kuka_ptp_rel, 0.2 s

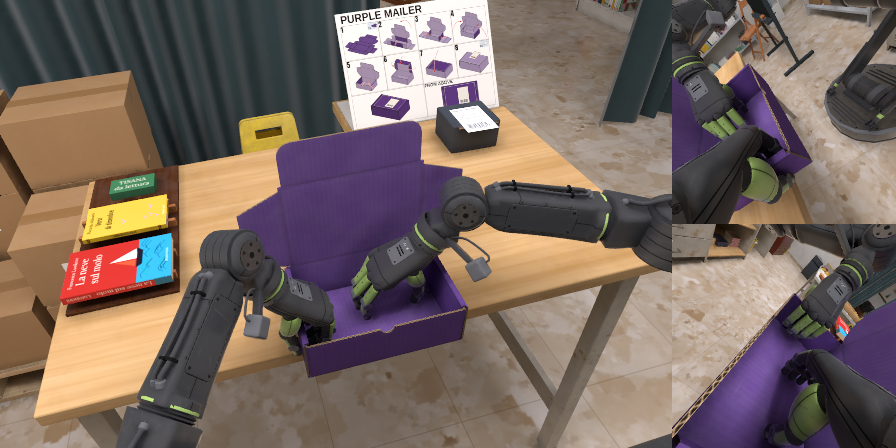R joints 89 10 -83 79 97 -59 -25, 485 117 817, 11 1 -99, 0 100 1, 71, tips 12 3 124, 22 90 125, 4 89 125, -13 89 122, -28 91 109. L joints 69 58 -52 97 104 -94 -52, 438 276 824, 1 17 -99, 1 99 17, 4, tips 15 -38 123, 21 -57 123, 4 -57 123, -12 -59 120, -27 -60 109. Torso joints 227. Base. Camera -28 311 1461, 75 -16 -64, -26 -96 -6

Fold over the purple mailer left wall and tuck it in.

R: GRIP(68.8)
L: PTP_REL {A1 0.04, A2 0.01, A3 0.05, A4 0.00, A5 0.04, A6 -0.07, A7 0.02}
L: GRIP(0.0)
L: SET_thumb({thumb_x -0.9, thumb_y 7.4, thumb_z 5.5})
L: SET_index({index_x 0.4, index_y -4.1, index_z 1.8})
L: SET_middle({middle_x -0.2, middle_y -1.7, middle_z 0.5})
L: SET_little({little_x 0.1, little_y 1.4, little_z 0.0})
